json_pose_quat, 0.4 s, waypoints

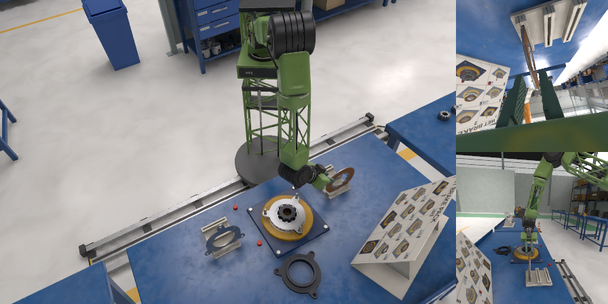R 702 330 140, -45 59 -67, -80 -61 0, 23. Base. Camera 1537 178 1212, -65 -20 -74, -18 98 -10
{"arm": {"position": [0.702, 0.330, 0.140], "rotation": [0.181, -0.818, 0.406, 0.365], "gripper": 0.023}, "base": [0.000, 0.000, 0.000]}

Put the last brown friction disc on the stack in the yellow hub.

{"arm": {"position": [0.686, 0.352, 0.115], "rotation": [0.183, -0.816, 0.409, 0.364]}}
